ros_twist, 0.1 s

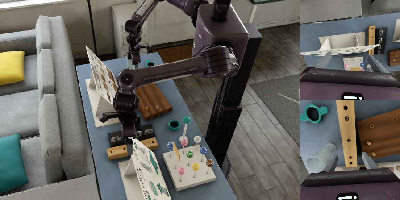R 437 -255 125, 0 0 -100, -18 98 0, 72. L 497 475 363, 0 0 -100, 0 -100 0, 110. Base. Camera 495 1140 1257, -8 -69 -71, -100 10 2

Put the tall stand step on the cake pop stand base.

right_twist: {linear: {x: 0.001, y: -0.005, z: -0.056}, angular: {x: 0.00, y: 0.00, z: 0.00}}
right_gripper: {position: 0.072}
left_twist: {linear: {x: 0.000, y: 0.000, z: 0.000}, angular: {x: 0.00, y: 0.00, z: 0.00}}
left_gripper: {position: 0.110}
cmd_vel: {linear: {x: 0.000, y: 0.000}, angular: {z: 0.00}}
